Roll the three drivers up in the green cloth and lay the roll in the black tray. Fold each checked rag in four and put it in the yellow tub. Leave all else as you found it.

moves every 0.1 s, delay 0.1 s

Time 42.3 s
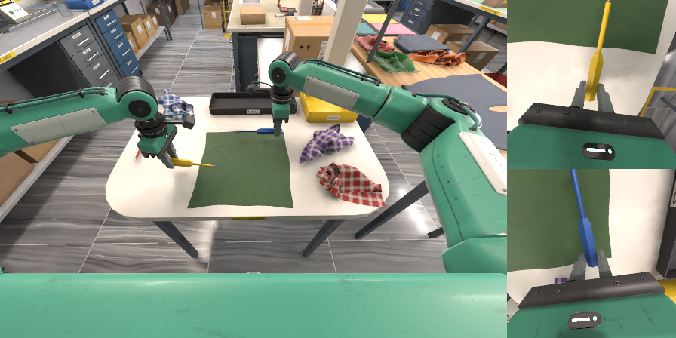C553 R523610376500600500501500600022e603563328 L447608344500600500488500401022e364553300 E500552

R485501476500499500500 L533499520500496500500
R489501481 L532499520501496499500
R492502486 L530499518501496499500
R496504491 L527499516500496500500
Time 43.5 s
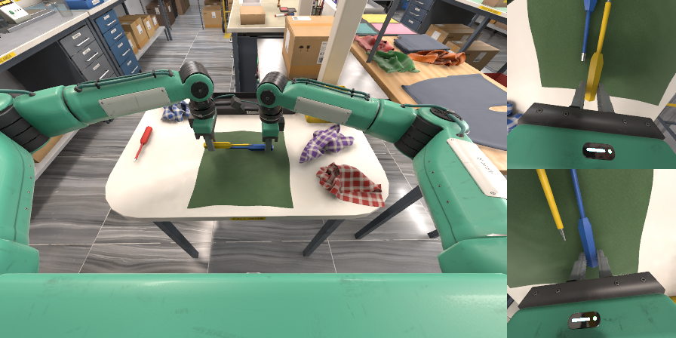C553 R517618367500600500501500600022e602567328 L471608360500600500499500400022e387554320 E500552

hold
R500499499500500500510 L504502500
R500500499500500500509 L508505502e507499505
Re500499500 L510507503e509501506
L509506503
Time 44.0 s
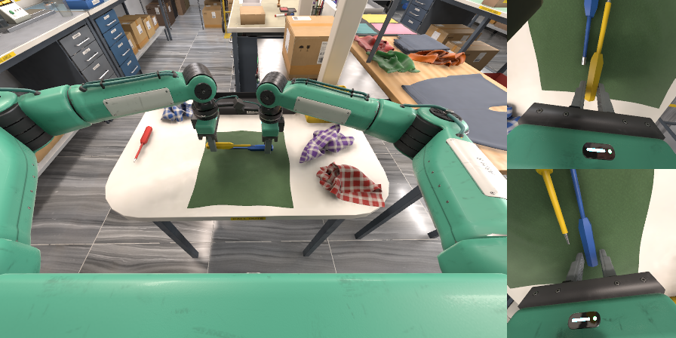C553 R517618367500600500501500600031e601567328 L474610361500600499499499400022e389554321 E500552

L505504501
hold
hold
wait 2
R501496499 L501502499
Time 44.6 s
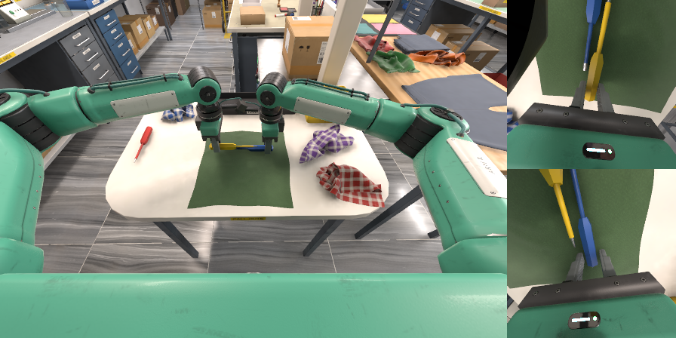C553 R517618367500600500501500600031e602567328 L475611361500600500499500400022e390555322 E500552

R501491499 L502506499
R501486499 L503510500
R501482499 L503511501
R501481499 L503510501
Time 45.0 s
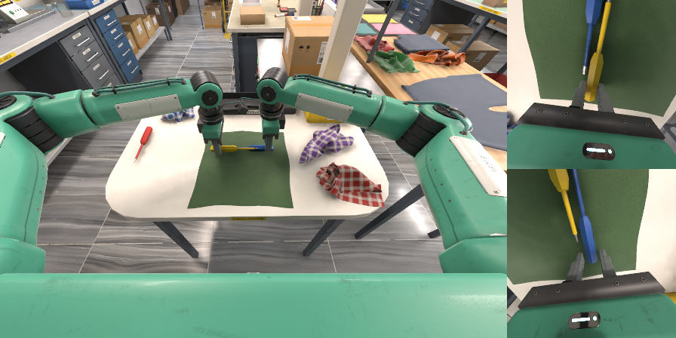C553 R517613367500600500501500600031e602565328 L476615362500600499499499400022e391557323 E500552

R502481499500500500503 L502507500
R509482501 L501503499
R518483505500500500503
R530483510
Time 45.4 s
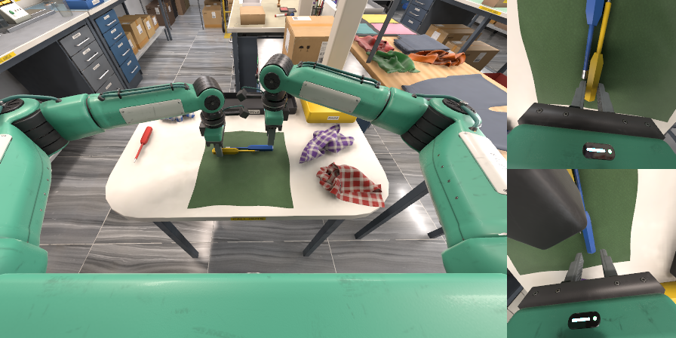C553 R521606368500600500501500600037e604561327 L476618362500600500499500400022e392558323 E500552

R540483514e524490490
R547483516e527488488
R550483518500500500505
R548485518
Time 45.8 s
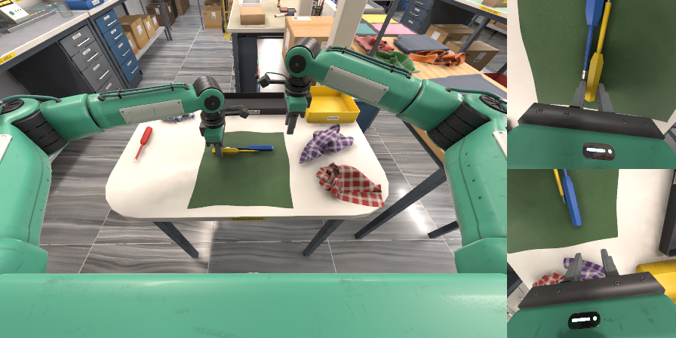C553 R540598375500600500501500600042e616556322 L476617362500600500499500400022e391558323 E500552

R543486516500500500503
R532491511
R522494507
R511497503
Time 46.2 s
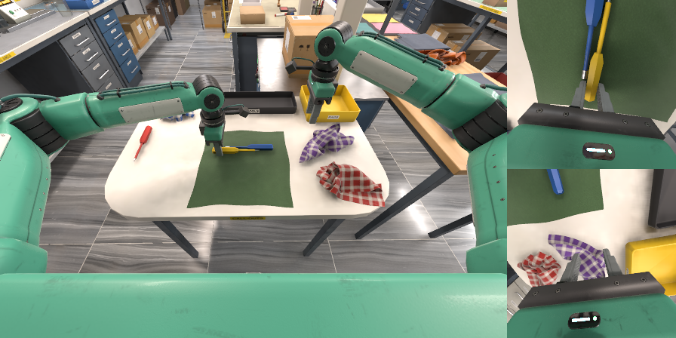C553 R554594380500600499501501600045e622555318 L476617362500600500499500400022e391558323 E500552

hold
hold
R499499499
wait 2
R499499499
R498499499 L499499499
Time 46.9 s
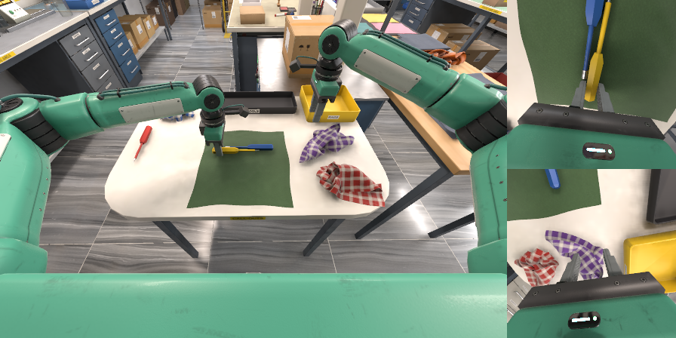C553 R555594381500600499501501600045e622555318 L476617362500600500499500400022e391558323 E500552

hold
hold
hold
L500500499500500500510
L500500499500500500509
